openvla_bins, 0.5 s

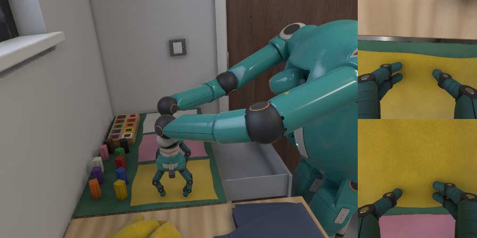R -18 170 1089, 9 91 41, -100 9 2, 56, tips 0 -37 145, 12 36 146, -12 36 146. L -15 235 940, 9 91 41, -100 9 2, 55, tips 0 37 146, 12 -36 147, -12 -36 147. Base. Camera 1415, -10 -91 -41

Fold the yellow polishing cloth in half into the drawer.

128 130 129 128 128 128 113 128 128 128 128 128 129 128 128 129 129 131 129 128 128 128 113 128 128 128 128 128 128 128 128 128 128 128 128
